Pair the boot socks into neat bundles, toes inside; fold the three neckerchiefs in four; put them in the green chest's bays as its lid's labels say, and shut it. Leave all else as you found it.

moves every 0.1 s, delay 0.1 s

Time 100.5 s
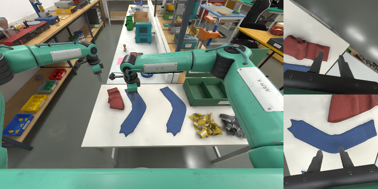C549 R489625351500600501482499598045e582552331 L427630396500600500457500590040e383549317 E500549

R539494478500504499500 L518510499
R537494479500504500500 L518510499e515504509
R534496481499505500500 L516509500
R530496483499505499504 L515507501
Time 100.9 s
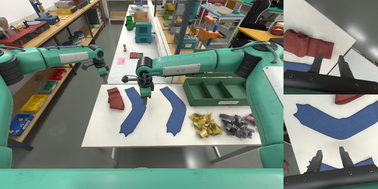C549 R504622343500600501488499599045e594549328 L433635396500600500456500590040e387550320 E500549

R525497486500504499500 L513506500
R520497488500504500500 L511505499
R515497491500505500500 L508504498
R509498494500505500500 L504502499
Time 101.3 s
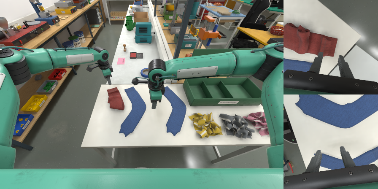C549 R515621337500600501496499600049e606548322 L439638396500600500456500590040e390552322 E500549

R504499497 L502500499
hold
L500499499
hold
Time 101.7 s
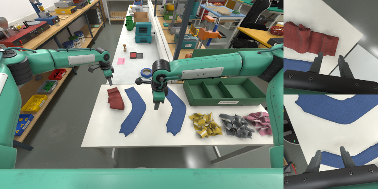C549 R517621336500600501499499600049e607548322 L440639397500600500457500590040e391552322 E500549

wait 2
L500500499
L500502499
L500506500499500500500
L500508500
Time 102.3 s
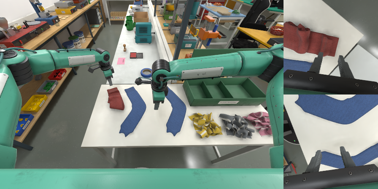C549 R517621336500600501499499600049e607548322 L440640397500600499456501590040e391553323 E500549

L500511500499500500500
L500513500499501499500
L499514500
L499514500499500500500
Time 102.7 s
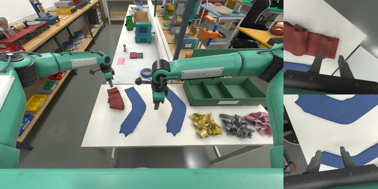C549 R517621336500600501499499600049e607548322 L439646397501600498457502590040e393557323 E500549

L499515500499500500500e510510505
L499515501499500499500
L500514501
L500513500499501500500
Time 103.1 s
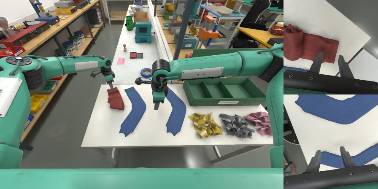C549 R517621336500600501499499600049e607548322 L439652398502600496457504590040e394560324 E500549

L499510500499501500500
L499509500
L500506500499500499500
L500504499
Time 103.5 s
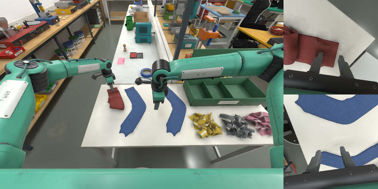C549 R517621336500600501499499600049e607548322 L439657398502600495458506591040e396564325 E500549

hold
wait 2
L500499499
L501501499
L501502499
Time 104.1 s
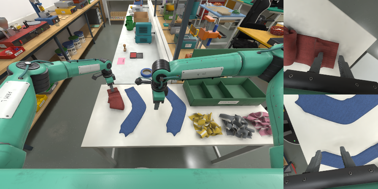C549 R517621336500600501499499600049e607548322 L439658398502600494458507591040e397565325 E500549

L500503499
L500502499
L500502498
L500502498
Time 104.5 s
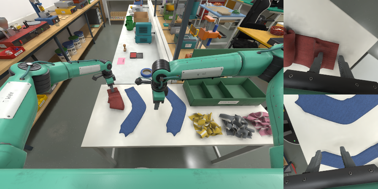C549 R517621336500600501499499600049e607548322 L439659398502600494458507591040e397566325 E500549

hold
L500502499
hold
hold
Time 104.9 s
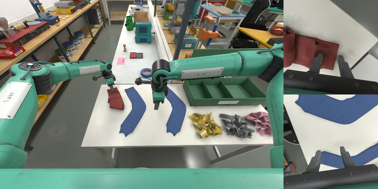C549 R517621336500600501499499600049e607548322 L439660399503600494458507591040e397567326 E500549

hold
hold
L500502498
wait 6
L501502498500500500495
L501502497
L501502496501500501495
L501502496
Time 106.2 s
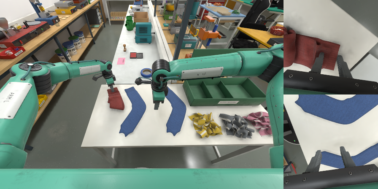C549 R517621336500600501499499600049e607548322 L439660398503600493458507591035e397567326 E500549

L501502496500500500494
L501502495500500500500
L501503496501500500495
L501502495
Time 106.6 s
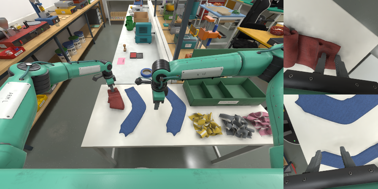C549 R517621336500600501499499600049e607548322 L440659397503600494458507591020e396566325 E500549

L501502495500500501496
L501502496
L501503496500500500494
L501502495
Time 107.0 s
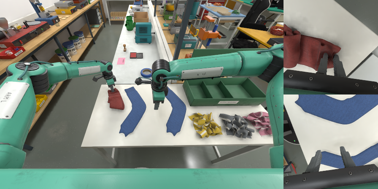C549 R517621336500600501499499600049e607548322 L440659396502600494458506591015e396566325 E500549

L501502495
hold
L500503496500500500491
L500502497
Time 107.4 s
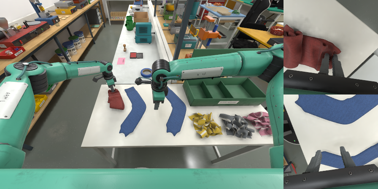C549 R517621336500600501499499600049e607548322 L441659395503600494458507591005e395565325 E500549

hold
L500503498
hold
hold
L500502498
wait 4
L500498498501500501500
L500496497502500501500
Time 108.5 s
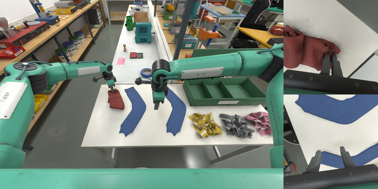C549 R517621336500600501499499600049e607548322 L441659395503600494458506591005e395565324 E500549

L500492496503500502500
L501488495
L502484495502501501500
L502484494503501501500
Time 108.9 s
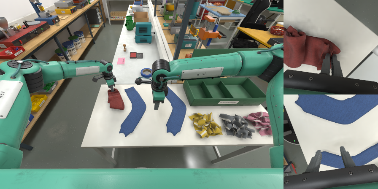C549 R517621336500600501499499600049e607548322 L441656394501600497458503591005e393562323 E500549

L503484493505500502500
L503484492506499503500
Re500501500 L504484489507500503500e494484497
L505485487507500503500e494483496
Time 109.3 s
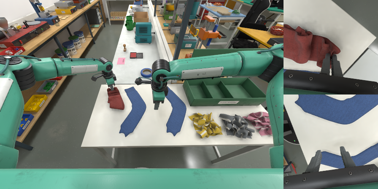C549 R517621336500600501499499600049e607548322 L442650391498600504459495591005e389557322 E500549

L506487485507500503500
L506489485507500503500
L506493485507500503500
L506495485508500504500
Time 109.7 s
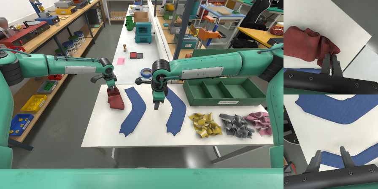C549 R517621336500600501499499600049e607548322 L445644385493598516460482590005e385549319 E500549

L506496484509500504500
L507496484509500504500
L507496484508499503500
L507498484508499503500e505493502
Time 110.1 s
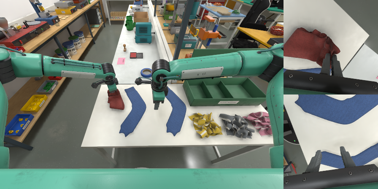C549 R517621336500600501499499600049e607548322 L447643379487595529461469587005e384546318 E500549

L506500485509500504500e506496503
L506502485509500504500
L506505485509500504500
L506507485509500504500
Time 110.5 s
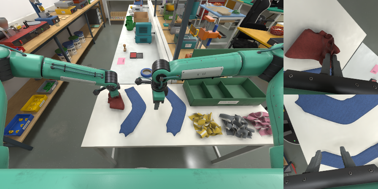C549 R517621336500600501499499600049e607548322 L450643373483590539462457582005e385545319 E500549

L505508487508500504500
L505508489508500504500e505514505
L504508490507500503500e504519504
L503507491505500502500e501519502
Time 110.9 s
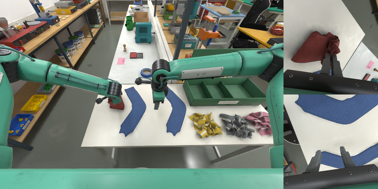C549 R517621336500600501499499600049e607548322 L452646368478584550465445576005e388549321 E500549

L503507491505500502500
L503506492505500502500
L503504495504500502500
L502503496504500501500
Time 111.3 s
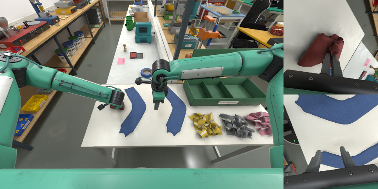C549 R517621336500600501499499600049e607548322 L454650364475579557467438571005e390556323 E500549

hold
hold
hold
hold
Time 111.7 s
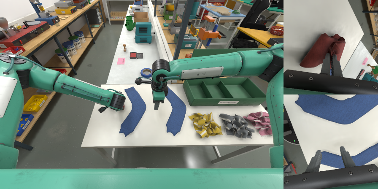C549 R517621336500600501499499600049e607548322 L454651364475577559468436570005e391556323 E500549

hold
L499500500500500501500
hold
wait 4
L500499498501500500510
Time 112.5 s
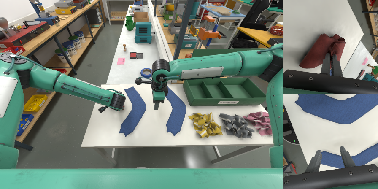C549 R517621336500600501499499600049e607548322 L454651364474577559468436570005e391556323 E500549

L500499498501500499511
L501499497
L501499496
L502500495
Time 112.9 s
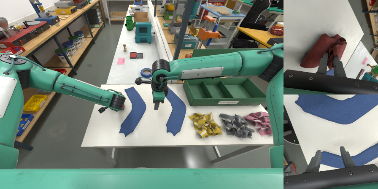C549 R517621336500600501499499600049e607548322 L454651363475576559468436569016e390557323 E500549

L502500494
L503500493
L503500492500500500503
L504500490
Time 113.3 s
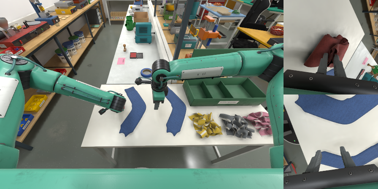C549 R517621336500600501499499600049e607548322 L455651360475577559468436569019e391558323 E500549

L504500490
L504499491
L504499492500500500504
L503497492498500499500
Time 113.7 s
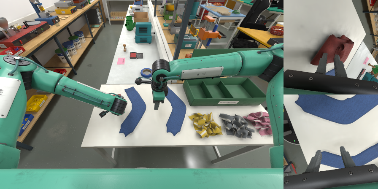C549 R517621336500600501499499600049e607548322 L457651357475577559468436569023e392558323 E500549

L503495491497500499504e499495500
Re498500501 L503491491496500498500e499491499
L503488492496500498503
L502487493496500498500
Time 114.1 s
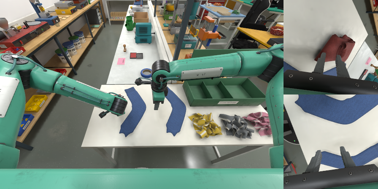C549 R517622336500600501499499600049e607548322 L458650354476580555466440572030e392557323 E500549

L501486494495500498500
L499486497494500498500
L495486499492500497503
L490485500491500496500
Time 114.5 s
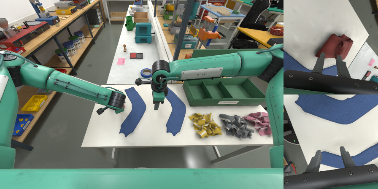C549 R517622336500600501499499600049e607548322 L457643352480586547464449578033e386552320 E500549

L485483501491500496500
L480483502491500496500
L477482503491500496500
L475481504491500496500
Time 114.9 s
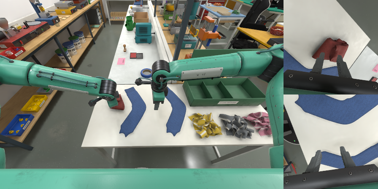C549 R517622336500600501499499600049e607549322 L450636354485593535461462584033e375546312 E500549

L473481505491500496503e477489478
L473482505491500496500e480490479
L473482505491500497500
L475484504491500497500
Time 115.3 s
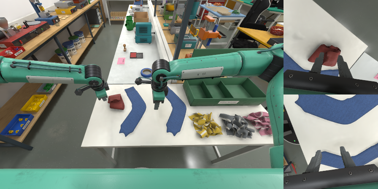C549 R517621336500600501499499600049e607548322 L438627356491597522460477588036e365541302 E500549

L477485504491500496503
L480487503491500496500
L483490501491500497500
L489493500491500497500
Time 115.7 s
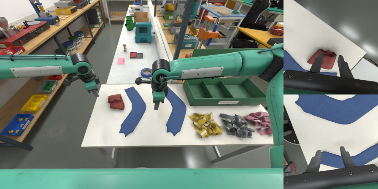C549 R517621336500600501499499600049e608548322 L429622358497600508459491591039e360541297 E500549

L493494499492500497500
L498497499495500498500
hold
hold
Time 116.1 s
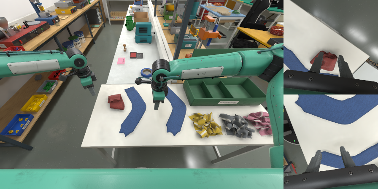C549 R517621336500600501499499600049e607548322 L427621358500600500458500591039e360542296 E500549

hold
hold
R502499502500498500500 L502498497500502500500
R504499505500497500500 L504498495500505500500
R507500509500496500500 L508498492500506500500
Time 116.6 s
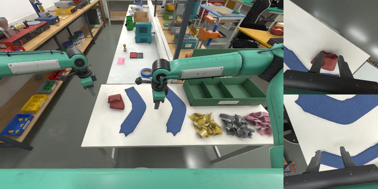C549 R517621337500600501497499600049e608548322 L427621358500600500460500592039e360542296 E500549

R509500514500496500497 L511498488500505500500
R511500519500496500500 L515498485500505500500e504495504
R513500523500496500500 L517497483500505500500
R515501526500495500500 L520497481500506501500
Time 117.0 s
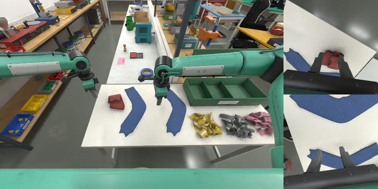C549 R522621346500600500490500600046e610549321 L433621352500600500469500595039e361541297 E500549

R515501527500495500500 L522497480500506501500
R516500529500496500500 L524497479500506500500
R516501530500496500497 L525497478500505500500
R516501530500496500500 L526497477500505500500
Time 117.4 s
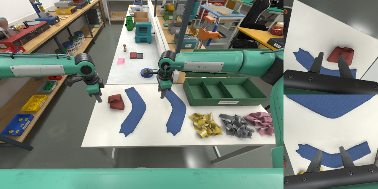C549 R528622357500600500485500599046e611550320 L442620344500600500477500597039e363540299 E500549

R515501529501496500500 L527497478499506500500e514494513
R514501527501496500500 L527498479499506500500e516494514
R513502526500496500497 L528498480500505500500e517496515
R510502523500496500500 L527498483500505500500e519497516
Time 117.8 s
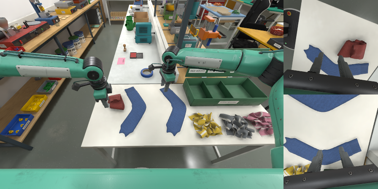C549 R534623371500600499478501597040e611552320 L455618334500600500485500599039e370537306 E500549

R508501520501496500500 L526499484500506500500e520497516
R507502516501496500500 L527500486500506500500e521499517
R506502514500497500500 L529501487500507499500e525500518
R505503514500498500500 L532502488500507499500
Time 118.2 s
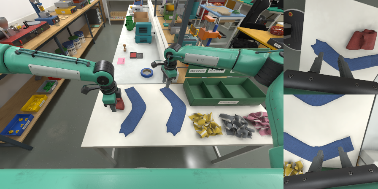C549 R538624379500600500472500596040e609553321 L467619329500600500495500600039e379536313 E500549

R505504514500498500497 L534504488500507500500
R505505513501498500497 L537505488500507500500
R505505513501498500500 L539506488500507500500
R504506512500497500500 L541507488500507500500e542504520
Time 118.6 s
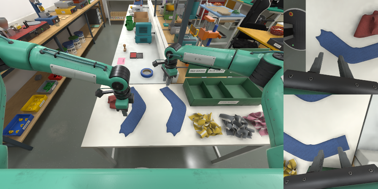C549 R539626384500600500470500595037e608555322 L481621324500600500504500600039e390536320 E500549

R504506512500497500500 L541508488500507500497e544504518
R504507512 L541509489500506499500e542508516
R504507511501498500500 L541510489500506499500e543509514
R502508510 L540510490500507500500
